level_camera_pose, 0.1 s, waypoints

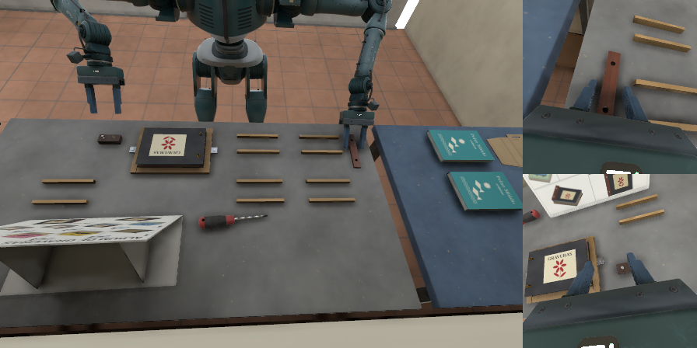R -434 586 564, 3 71 -70, -100 0 -4, 60. L 390 707 567, 0 64 -77, -100 1 1, 47. Base. Camera 1583, 6 85 52, 100 -7 0
R392646391503571430400500496060 L597677392500564423400501501047 B500500500

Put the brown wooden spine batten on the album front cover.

R392647391503571430400501497060 L597677392500565424400502501012 B500501500
